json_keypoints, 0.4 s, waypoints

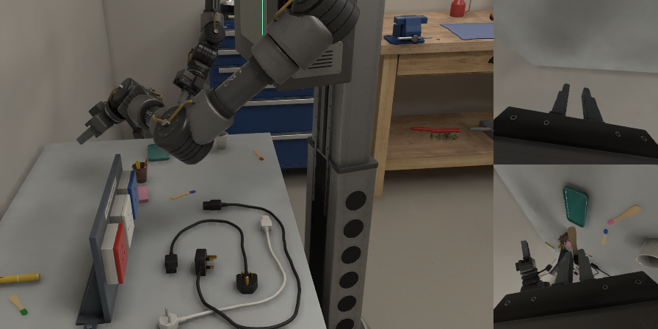R 262 -367 131, 51 59 -62, -74 -6 -67, 11. L 559 -204 154, 66 -42 -63, 54 84 1, 24. Base. Camera 502 1205 753, -24 -85 -46, -96 28 -2
{"right": {"points": [200.9, -438.3, 206.4, 273.7, -366.3, 141.9, 250.4, -368.3, 121.0]}, "left": {"points": [479.8, -153.7, 229.3, 570.6, -184.9, 154.0, 546.7, -222.3, 153.7]}, "base": [0.0, 0.0, 0.000]}

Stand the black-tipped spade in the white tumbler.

{"right": {"points": [98.6, -418.8, 219.0, 179.1, -359.0, 151.5, 155.8, -344.9, 142.4]}, "left": {"points": [479.7, -153.7, 229.4, 570.5, -184.8, 154.0, 546.6, -222.2, 153.7]}, "base": [0.3, 0.0, 0.000]}
